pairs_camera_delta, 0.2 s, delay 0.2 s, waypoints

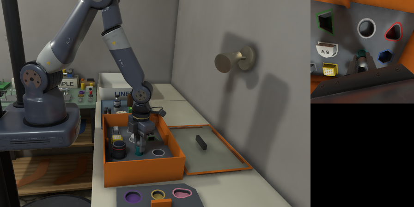R -60 168 872, -7 93 35, 61 32 -72, 25. Base. Camera 533, 7 -93 -36

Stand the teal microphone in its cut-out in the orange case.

position x=-1 y=+0 z=+0 rotation rx=+0.1 ry=+0.2 rz=+0.0 grip=+11 | base forward=+0 left=+1 turn_left=-0.1
